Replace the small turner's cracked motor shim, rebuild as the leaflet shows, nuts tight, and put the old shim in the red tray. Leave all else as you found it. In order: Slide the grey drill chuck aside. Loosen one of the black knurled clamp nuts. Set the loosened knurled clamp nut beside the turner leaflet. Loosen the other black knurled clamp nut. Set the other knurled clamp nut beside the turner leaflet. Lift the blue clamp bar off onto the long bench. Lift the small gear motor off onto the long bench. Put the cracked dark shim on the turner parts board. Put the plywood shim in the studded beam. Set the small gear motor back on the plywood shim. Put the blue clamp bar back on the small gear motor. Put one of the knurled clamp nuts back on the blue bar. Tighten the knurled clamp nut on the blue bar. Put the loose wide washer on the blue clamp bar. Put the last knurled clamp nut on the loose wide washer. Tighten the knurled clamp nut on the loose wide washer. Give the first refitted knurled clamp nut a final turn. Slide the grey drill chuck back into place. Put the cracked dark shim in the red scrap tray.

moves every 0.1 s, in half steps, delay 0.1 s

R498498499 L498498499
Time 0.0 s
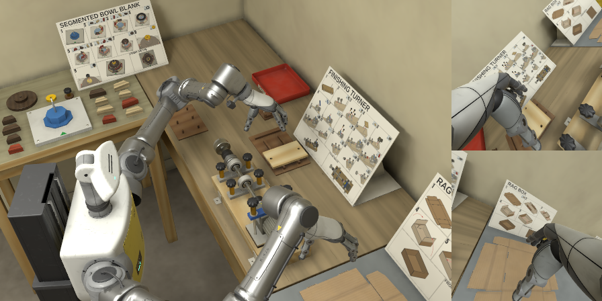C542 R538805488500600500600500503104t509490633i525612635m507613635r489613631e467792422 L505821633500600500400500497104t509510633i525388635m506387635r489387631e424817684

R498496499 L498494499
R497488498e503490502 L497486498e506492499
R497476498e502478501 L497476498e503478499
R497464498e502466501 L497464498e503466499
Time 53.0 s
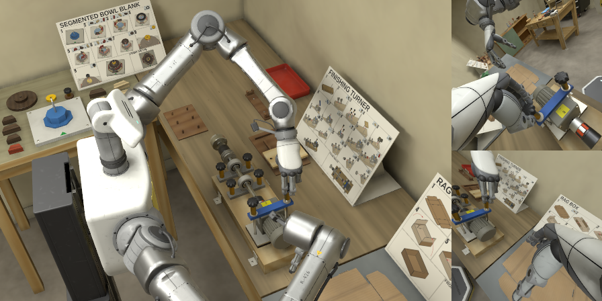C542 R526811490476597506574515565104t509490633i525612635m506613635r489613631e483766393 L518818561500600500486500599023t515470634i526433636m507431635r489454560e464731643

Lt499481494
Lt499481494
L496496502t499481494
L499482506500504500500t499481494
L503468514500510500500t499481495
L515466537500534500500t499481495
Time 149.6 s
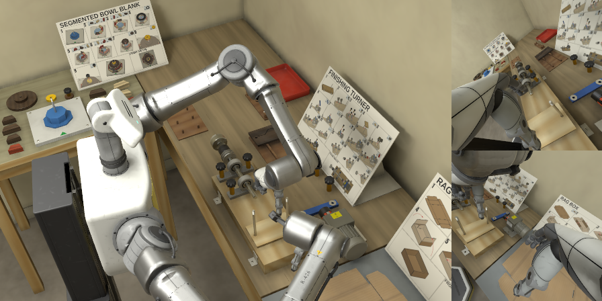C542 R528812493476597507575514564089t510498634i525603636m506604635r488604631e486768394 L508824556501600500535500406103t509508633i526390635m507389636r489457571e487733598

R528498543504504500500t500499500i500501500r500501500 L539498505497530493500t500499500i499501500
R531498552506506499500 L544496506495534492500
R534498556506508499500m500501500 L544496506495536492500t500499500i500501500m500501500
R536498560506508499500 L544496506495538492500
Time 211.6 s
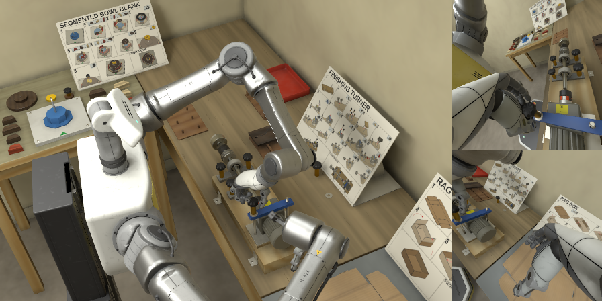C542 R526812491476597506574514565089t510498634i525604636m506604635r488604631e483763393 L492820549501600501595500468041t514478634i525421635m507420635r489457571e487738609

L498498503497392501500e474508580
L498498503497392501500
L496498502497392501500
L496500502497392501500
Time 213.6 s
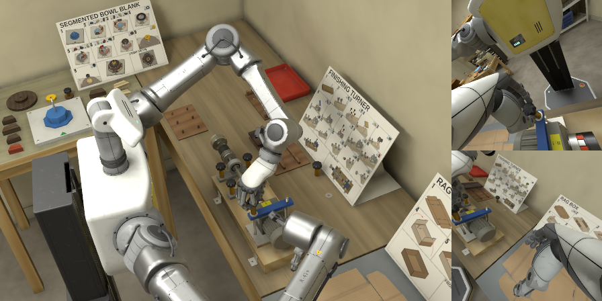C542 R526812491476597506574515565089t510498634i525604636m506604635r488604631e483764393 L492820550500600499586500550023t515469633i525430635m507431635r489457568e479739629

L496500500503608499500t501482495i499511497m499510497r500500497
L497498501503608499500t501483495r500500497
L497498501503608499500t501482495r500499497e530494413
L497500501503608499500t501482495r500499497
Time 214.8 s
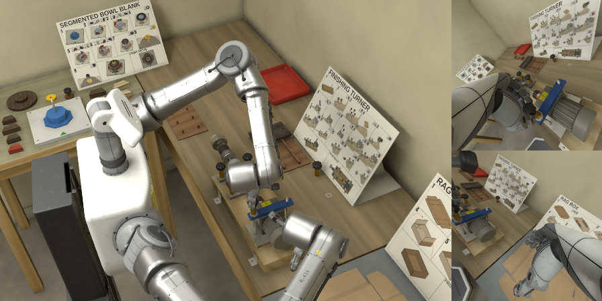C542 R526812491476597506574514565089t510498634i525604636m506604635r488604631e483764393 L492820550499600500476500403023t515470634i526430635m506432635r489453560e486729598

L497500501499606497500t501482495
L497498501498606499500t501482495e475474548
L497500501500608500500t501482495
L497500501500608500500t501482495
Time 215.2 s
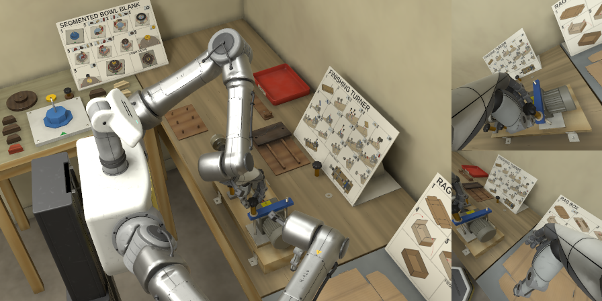C542 R526811491476597506574514565089t510498634i525604636m506604635r488604631e483764393 L492820550500600500410500457023t515470634i526430635m506432635r489453560e481724607

L497498501498606499500t501482495i498510497e459498601
L497500501498606499500t500482495
L496500500498606499500t500482495
L497498501498576499500t500482495
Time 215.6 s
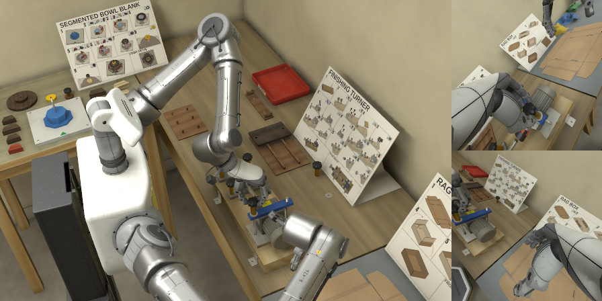C542 R526812491476597506574514565089t510498634i525604636m506604635r488604631e483763393 L492820550500600500405500530023t515470634i525430635m506432635r489453560e472725629

L497498501498534499500t500482495
Lt500482495
Lt500486496i499508498m501506498
L497498501500500500500t500485496
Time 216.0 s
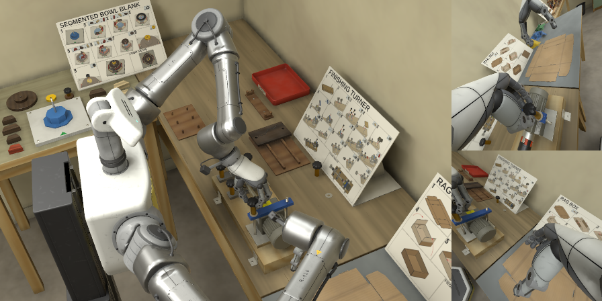C542 R526812491476597506574514565089t510498634i525604636m506604635r488604631e483763392 L492820550501600500407501537023t515470634i526430635m507431635r489453560e469726634

Lt500485496
Lt500485496
Lt500485496
Lt500485496
L497500501500500500500t500493498i499504499m500503499
L496500500499504502500t500501500i500501500m500501500
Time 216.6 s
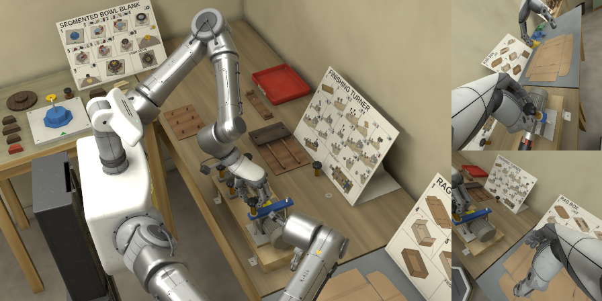C542 R526812491476597506574514565089t510498634i525604636m506604635r488604631e483763392 L492820550501600501407501538023t515470634i526430635m507431635r489453560e469726634

L496500500499506502500i500499500m500499500
hold
L494500501500498500500t500500499i500499500m500499500
L497498501500490500500t500501500i500499500m500498500
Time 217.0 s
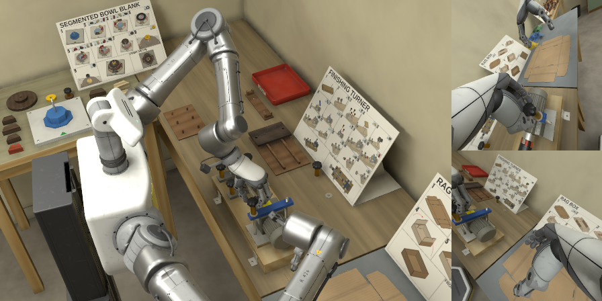C542 R526812491476597506574514565089t510498634i525604636m506604635r488604631e483763392 L492820550500600500408500540027t515472634i526428636m507430635r489453560e468726635

L497498501500474500500t499505500i500495500m500494500
L497500501500456500500t499507501i500492500m500489500r500502505
L497500501500436500500t499505500i500494500m500493500r500503507
L497500501500412500500t500502500r500503507e549494405
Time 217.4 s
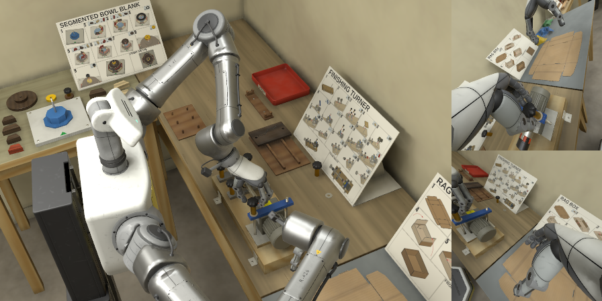C542 R526812491476597506574514565089t510498634i525604636m506604635r488604631e483763392 L492820550500600500402500519040t514477634i526422636m507421636r489455563e473726628

L497500501500396500500r500501505
L497498501503392499500r500500504e546502390
L497498501503392499500
L496500502503392499500
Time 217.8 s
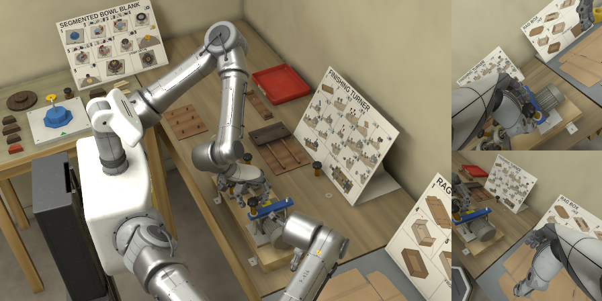C542 R526812490476597506574514565089t510498634i525604636m506604635r488604631e483763393 L492820549500600499414499449042t514478634i526421636m507420636r489456570e482726607

L496500502502392501500e528526440
L498500503502392501500
L499498502502392501500
L497500501502392501500
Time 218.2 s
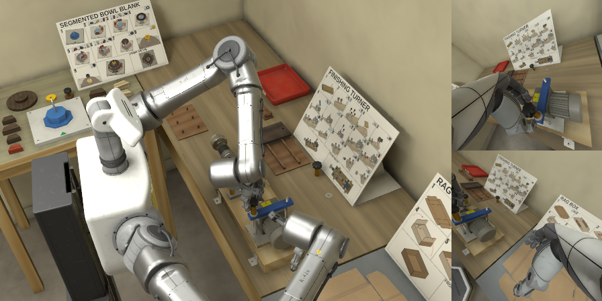C542 R526812491476597506574514565089t510498634i525604636m506604635r488604631e483763393 L492820550500600499475500403042t514478634i526421636m507420636r489456571e487732598

L496500502502392501500e512532503
L498500503500392500500
L498498503500392500500
L498498503499392502500
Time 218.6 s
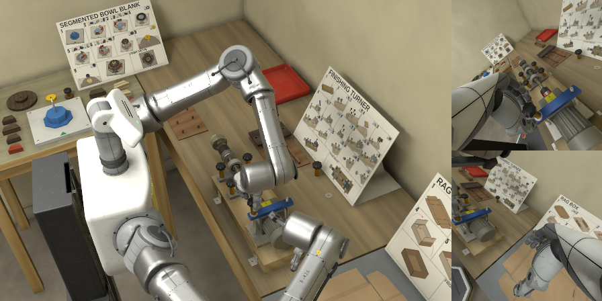C542 R526812491476597506574514565089t510498634i525604636m506604635r488604631e483764393 L492821550501600500550500413042t514478634i526421636m507420636r489456571e489738601

L496500502497392501500e497524555
L499500502498392499500
L497498501498392499500
L496498502497392501500
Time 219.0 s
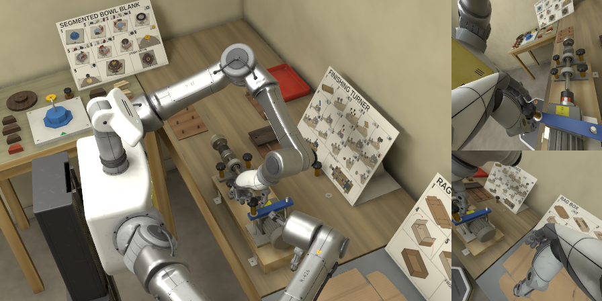C542 R526812491476597506574514565089t510498634i525604636m506604635r488604631e483763393 L492821549501600501596499473042t514478634i526421636m507420636r489456571e487741614

L498498503497392501500e467508585
L498498503497392501500
L496498502497392501500
L496498502497392501500e444484580
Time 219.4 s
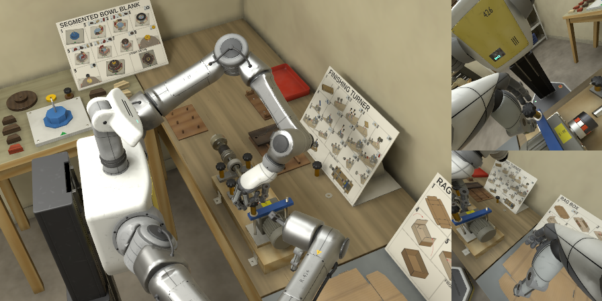C542 R526812491476597506574514565089t510498634i525604636m506604635r488604631e483763392 L492821549500600501587499549042t514478634i526421636m507420636r489456571e479741631

L498498503497392501500
L498496503497392498500
L496496502497414498500t500497500i500504500m500504500
L497496501497454498500t501496500i500506500m500505500
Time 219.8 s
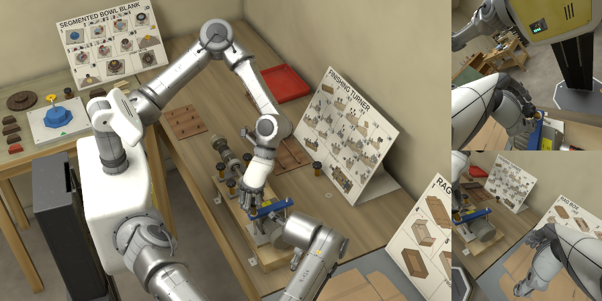C542 R526811491476597506574514565089t510498634i525604636m506604635r488604631e483763392 L492821550500600501524499597040t514478634i526422636m507421635r489456571e467733642

L497498501498484499500t501496500m500505500
Lt501496500i500506500m500505500
Li500506500m500505500
L496498502498506499500t500497501i500506500m500505500
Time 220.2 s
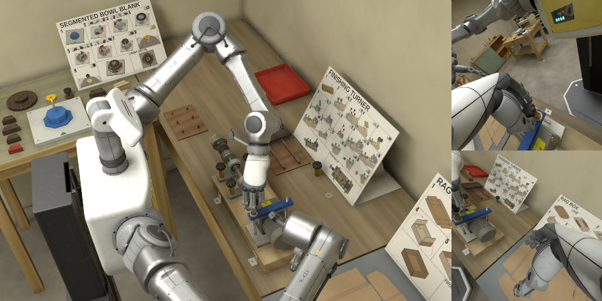C542 R526812491476597506574514565089t510498634i525604636m506604635r488604631e483763392 L492821550500600500517500599029t515473634i526429636m507427636r489456571e466732643

L497498501498520499500t500500501i500501500m500506500
L497500501500538500500i500502500m500501500
L497500501502562501500t501492498i499506498m500503498r500500499
L496500502502588501500t501485496i498509497m500506497r500500497
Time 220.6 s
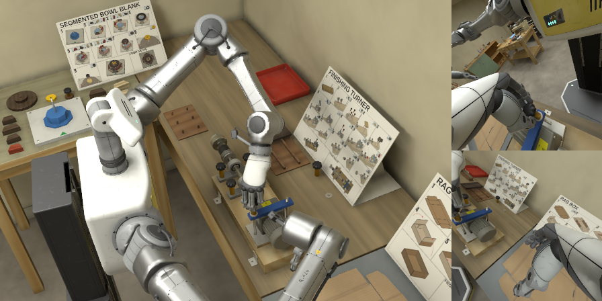C542 R526812491476597506574514565089t510498634i525604636m506604635r488604631e483763392 L492820550500600500536500593026t515473635i526430636m507431636r489456571e470737641

L498500503500602500500t502479494i498512496m499509496
L499498502500606500500t501481494r500500497e560522422
L497498501502608501500t501482494r500500497
L497498501503608499500t501482495r500500497
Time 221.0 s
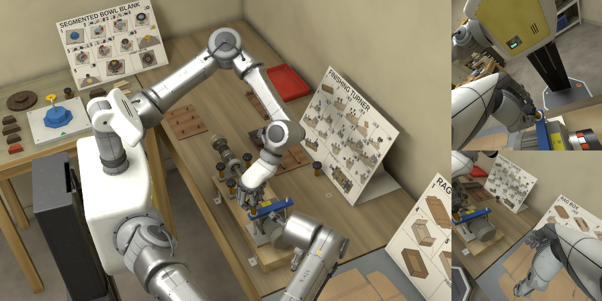C542 R526812491476597506574514565089t510498634i525604636m506604635r488604631e483763393 L492821550500600499589500546023t515470634i526431636m506432635r489456567e482743627

L497498501501608498500t501482495r500500497
L497498501501608498500t501482495r500499497e533492412
L497498501504606498500t501482495r500499497
L497498501504606498500t501482495r500499497
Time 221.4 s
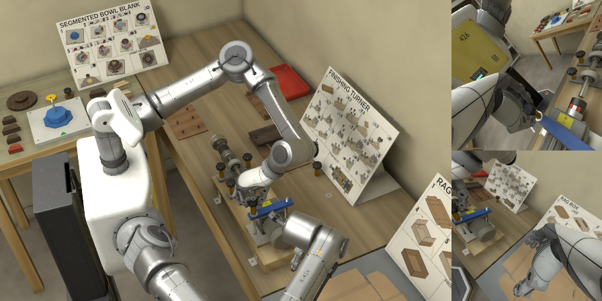C542 R526811491476597506574514565089t510498634i525604636m506604635r488604631e483763393 L492821550500600499592500461023t515470634i526431636m506432635r489455563e488742611

L497498501501608498500t501482495r500499498
L497498501501608498500t500482495e503474445
L498498499502608497500t500482495r500498499e493456446
L498498499502608497500t500482495e483440455
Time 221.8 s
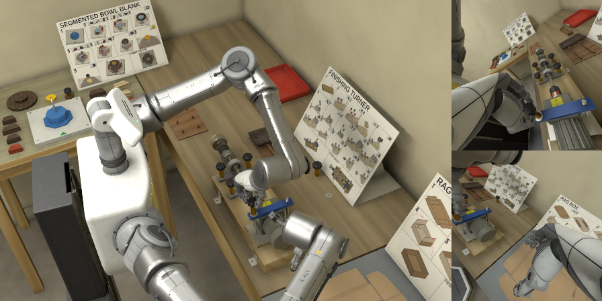C542 R526812491476597506574515565089t510498634i525604636m506604635r488604631e483763393 L492821550499600500538500408023t515470634i526431636m506432635r489454561e489736599

L497498501501608498500t500482495
L497498501500608500500t500482495e481458493
L497498501498608499500t500482495
L497498501499608497500t500482495
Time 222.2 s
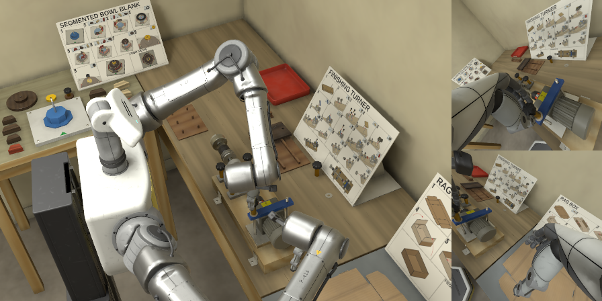C542 R526812491476597506574514565089t510498634i525604636m506604635r488604631e483764393 L492821550499600500471500404022t515470634i526431636m506432635r489453560e485727598

L496498500499608497500t500482494
L496498500498608499500t499482494m501507497e479494572
L497498501500608500500t499482495
L497498501498608499500t499483495
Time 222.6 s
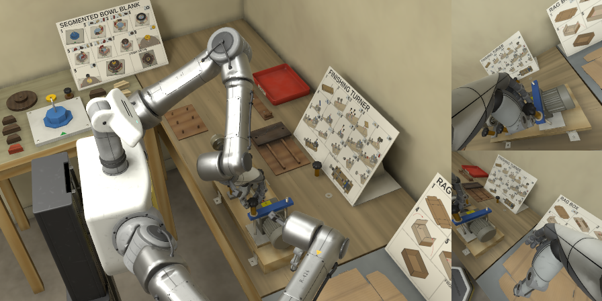C542 R526811491476597506574514565089t510498634i525604636m506604635r488604631e483763393 L492821550500600501408500461023t515471634i526432635m507432635r489453560e480724611

L496498500498608499500t499482495
L496498500497608501500t499482495e440508618
L496498500497586501500t499482495
L494496501497544498500t499482495
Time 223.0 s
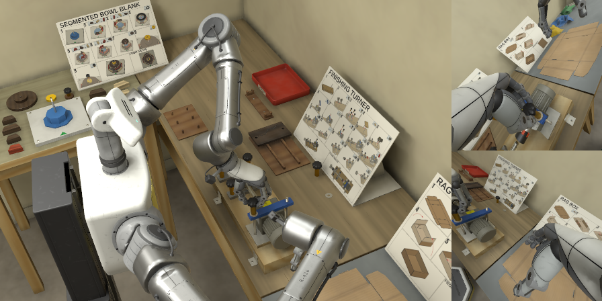C542 R526812491476597506574514565089t510498634i525604636m506604635r488604631e483763392 L492821550500600501403499526023t515471634i526432635m507432635r489453560e470725632

Lt499482495
Lt499482495
Lt499482495
L496498500499500502500t499491498i499506499m500504499
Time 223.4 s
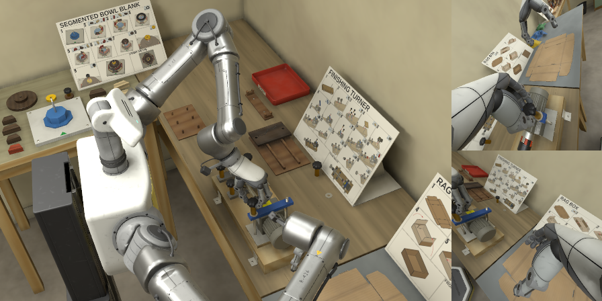C542 R526812490476597506574514565089t510498634i525604636m506604635r488604631e483763392 L492821550501600500407501537023t515471634i526432635m507432635r489453560e469726634

Lt500501500i500501500m500501500
Li500499500m500499500
hold
Lt500501500i500499500m500499500
Lm500499500
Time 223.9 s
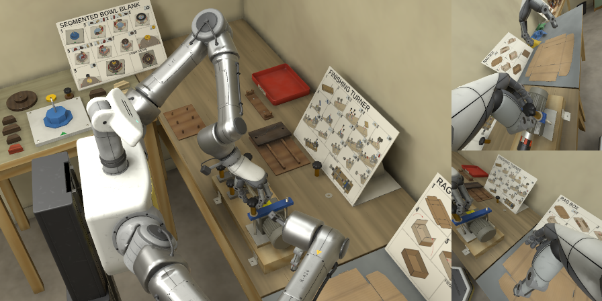C542 R526812491476597506574514565089t510498634i525604636m506604635r488604631e483763393 L492821550500600500407500537027t515473634i526429636m507430635r489453560e469726634

L496488502t499505500i500495500m500495500r500500501
L497466501t499507500i499489499m500489500r500502505
L497452501m500489500r500501505
L497452501t500502500i500495500m500494500r500501506
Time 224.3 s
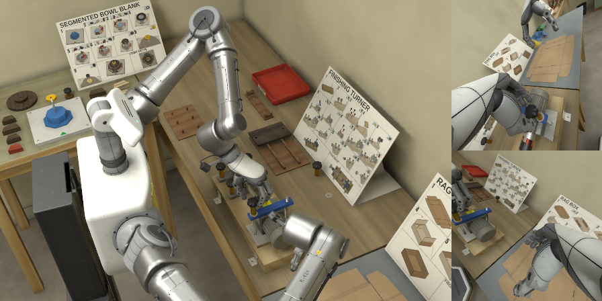C542 R526812491476597506574514565089t510498634i525604636m506604635r488604631e483763393 L492815550500600500407500537043t514479634i526420635m507420635r489454564e466722635

L496466502m500499500r500501505
L496482502r500502505
hold
Lr500501502
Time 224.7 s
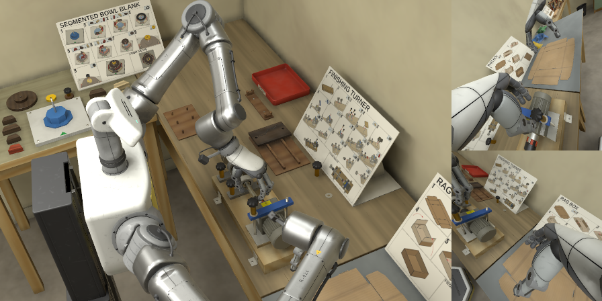C542 R526812491476597506574514565089t510498634i525604636m506604635r488604631e483763393 L492811550500600500407500537044t514479634i526419636m507419635r489456571e463720636

hold
Lt500501500i500499500m500501500
Lt499508502i498491502m499510496
Lt497518502i495480502m498526478
Lt496525499i493476499m499532456
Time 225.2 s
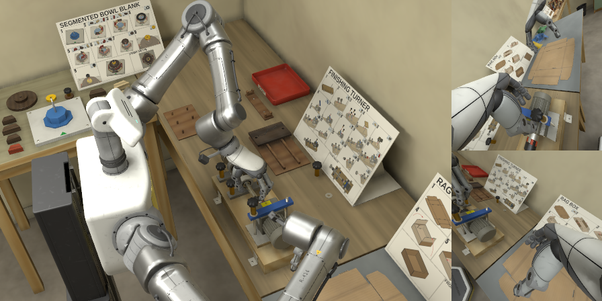C542 R526812491476597506574514565089t510498634i525604636m506604635r488604631e483763393 L492811550500600500407500537055t511492636i523403638m505440619r489457571e463720636

Lt497522497i494480496m501521457
Li495489497m501506475
Lm501502491
Lm500500495
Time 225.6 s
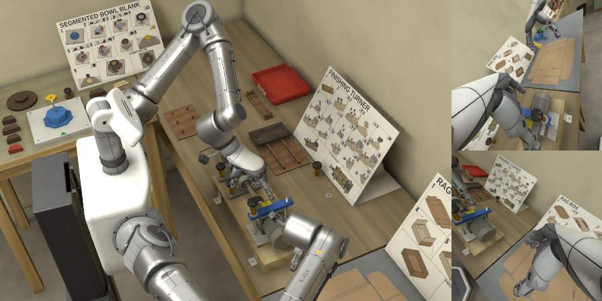C542 R526812491476597506574514565089t510498634i525604636m506604635r488604631e483763393 L492811550500600500407500537073t509509633i517388634m506454585r489457571e463720636

Lm500499496
L503500507500498500500t500497501i500501500m500499497
L516500517500490500500t500498501i500502501
L532498529500478500500t501495501i500503501e496500507
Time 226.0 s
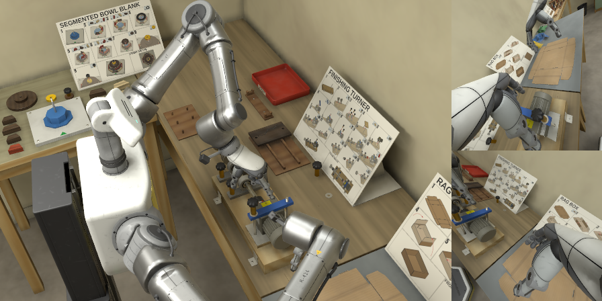C542 R526812491476597506574514565089t510498634i525604636m506604635r488604631e483763393 L494811551500600500406500534071t509508634i516389635m507453580r489457571e463720637

L547498543501470498500i500504501e496500507
L554498550501464498500t500494501i500508502m500500499r500500499e498504508
L559498553501462498500t500503499i500501500m500499500r500500501e500508507
L561500554501460498500t500501499i500502499m500500501r500500501e503508502
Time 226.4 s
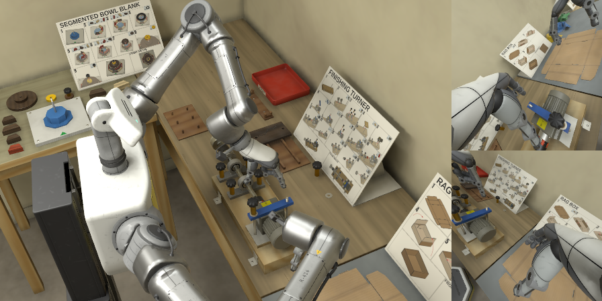C542 R526812491476597506574514565089t510498634i525604636m506604635r488604631e483763393 L505811560500600500401500510063t510504635i516395636m507453580r489457571e461721639

L561500554501460498500t500498499i500504499m500500501
L559498553501460498500t501493500i500508500
L559498553501460498500t502491500i500509499
L558498554504460498500t502490499i500510495
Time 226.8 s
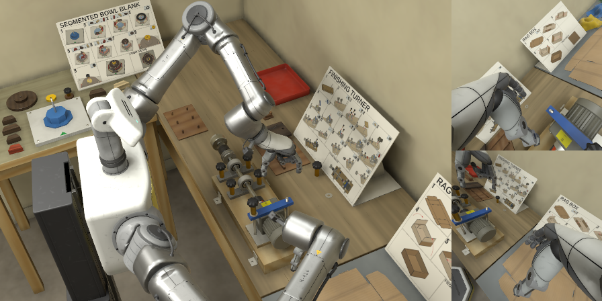C542 R526812491476597506574514565089t510498634i525604636m506604635r488604631e483763392 L518811571500600500402500481054t511498634i516403635m507453581r489457572e463722639

L561498554504462498500t502490496
L559498553501462498500t502490492i500504495
L559500553501460498500t503491490i500505495e521512485
L559500553501460498500t502491492i500507493e522508479
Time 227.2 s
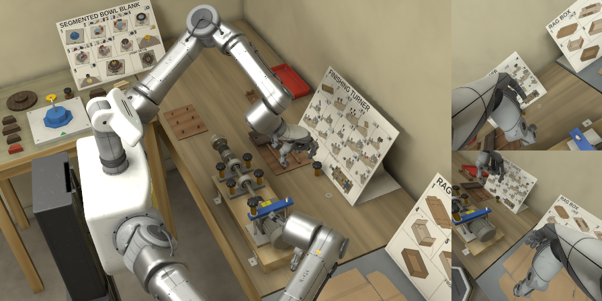C542 R526812491476597506574514565089t510498634i525604636m506604635r488604631e483763392 L533811584500600501413500451033t514483624i517414627m507453581r489457572e466725638

L559500550502462497500t501497496i500505495
L553508547502462497500t501496499i500504498
L547522543504460498500t501495500i500505500
L539540536502460497500t501494500
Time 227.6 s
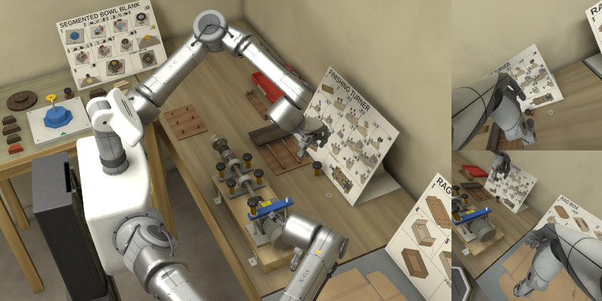C542 R526812491476597506574514565089t510498634i525604636m506604635r488604631e483763392 L545814593500600503430502428024t515477622i517421624m507453581r489457572e471728633

L528556527501462498500t499503502i500502499r500500499
L521566520501462498500t499500500i501506498m500500498r500500498
L517574518502460497500i500502500m500500499r500500499
L516578517502460497500t500499499
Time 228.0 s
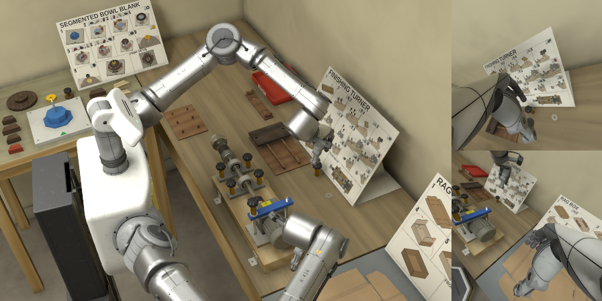C542 R526812491476597506574514565089t510498634i525604636m506604635r488604631e483763392 L550829597500600503454503411022t515477622i517425623m507453579r489457570e480738627

L514576516502462497500t501497500m500500501r500500501
L514576516501462498500t501495499i501504499m500500499r500500499
L514576516501462498500t500499500i500500501m500500501r500500501
L512570515502468497500t500499500i500499500
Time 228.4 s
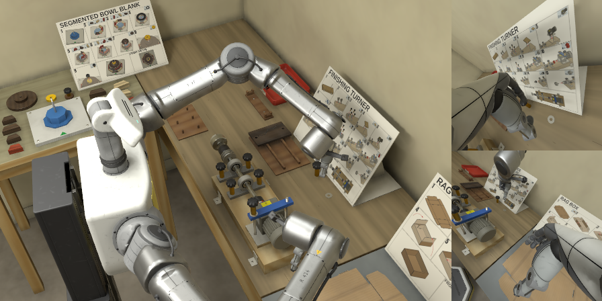C542 R526812491476597506574514565089t510498634i525604636m506604635r488604631e483763392 L553843600500600504477503403018t516474622i518426623m507453579r489457571e487752621

L508560510502476497500t500501500m500500501r500500501
L503552507501486498500
L500552504
L499550502
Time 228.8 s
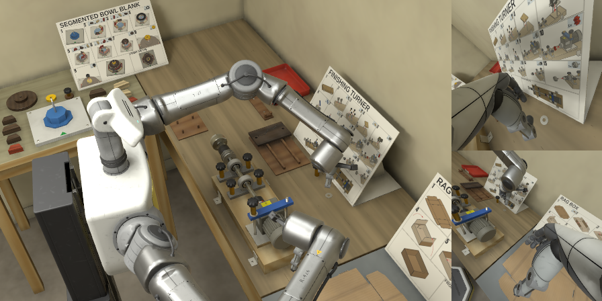C542 R526812491476597506574514565089t510498634i525604636m506604635r488604631e483763392 L555857601500600505489504401020t516474622i517424623m507453580r489457572e491762617

L499546502
L497532501
L497514501
hold
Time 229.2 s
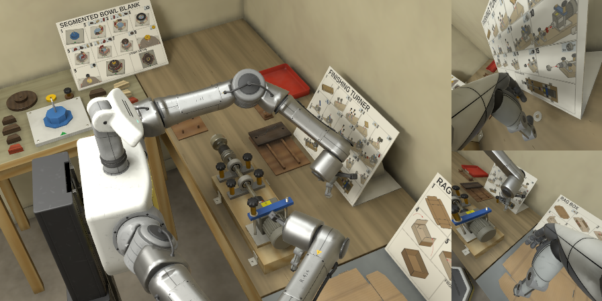C542 R526812491476597506574514565089t510498634i525604636m506604635r488604631e483763392 L555863601500600505488505401020t516474622i517424623m507453580r489457572e492767615

hold
hold
L497510501
L498524499
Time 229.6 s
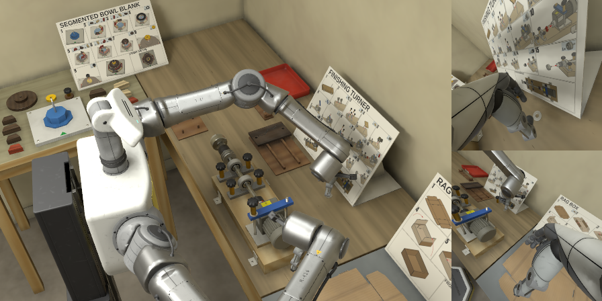C542 R526812491476597506574514565089t510498634i525604636m506604635r488604631e483763392 L555863601500600505488505401020t516474622i517424623m507453580r489457572e492767615

L497528498
L498522499
L497518501
L496518502
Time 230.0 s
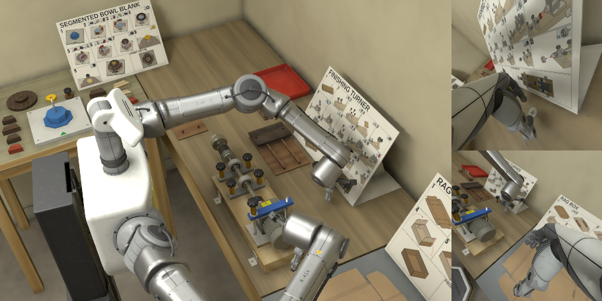C542 R526812491476597506574514565089t510498634i525604636m506604635r488604631e483763392 L555870601500600505488505401020t516474622i517424623m507453580r489457572e492771614

L496518502
L497518501
hold
L497502501
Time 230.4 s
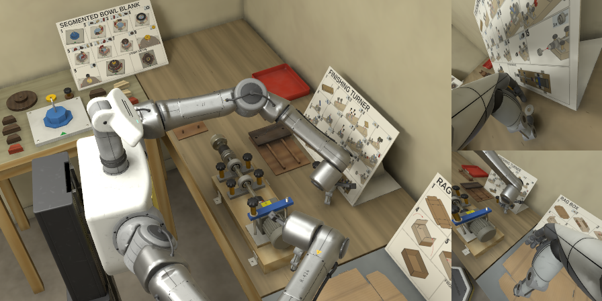C542 R526812491476597506574514565089t510498634i525604636m506604635r488604631e483763392 L555872601500600505488505401019t516474622i517424623m507453580r489457572e493774613

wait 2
Lt500497500i500503500
Lt500496500i500504500
Li501504500
Lt501496500i501505500
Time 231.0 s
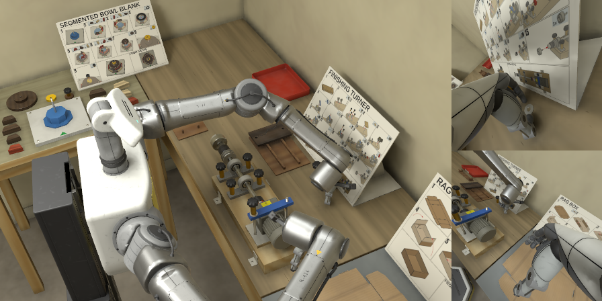C542 R526812491476597506574514565089t510498634i525604636m506604635r488604631e483763392 L555873601500600505488505401015t516471622i518428623m507453580r489457572e493774613

Lt500496500
Lt501496501i500504501
Lt500496501i500504501
Lt500496500i500505500
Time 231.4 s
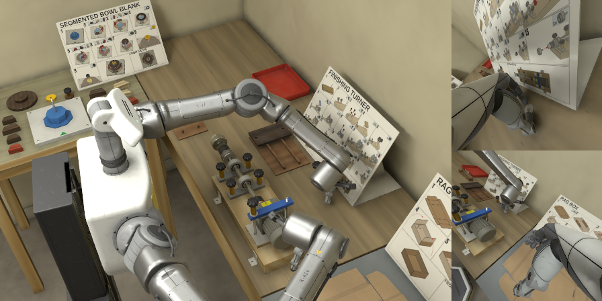C542 R526812491476597506574514565089t510498634i525604636m506604635r488604631e483763393 L555872601500600505488505401007t517466622i518433624m507453580r489457572e493774613

L497502501t501495500i501506500
Lt500498500i500503500
Lt500497499i500504498m500500499r500500499
L497502501t501495498i501506497m500500497r500500497
